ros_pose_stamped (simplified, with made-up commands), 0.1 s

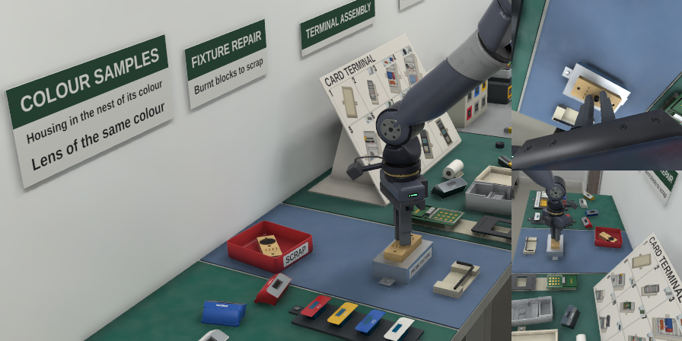R 475 -82 66, -1 0 -100, 58 -82 -1, 14. Base. Camera 107 1318 792, 40 -84 -37, -91 -40 -7
pose: {position: {x: 0.4751, y: -0.0822, z: 0.0659}, orientation: {x: -0.953, y: -0.303, z: 0.006, w: 0.001}}
gripper: {position: 0.0144}
base: {forward: 0.0000, left: 0.0000, turn_left: 0.000}

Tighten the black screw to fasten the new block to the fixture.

pose: {position: {x: 0.4749, y: -0.0819, z: 0.0664}, orientation: {x: -0.863, y: -0.506, z: 0.001, w: 0.004}}
base: {forward: 0.0000, left: -0.0001, turn_left: 0.000}
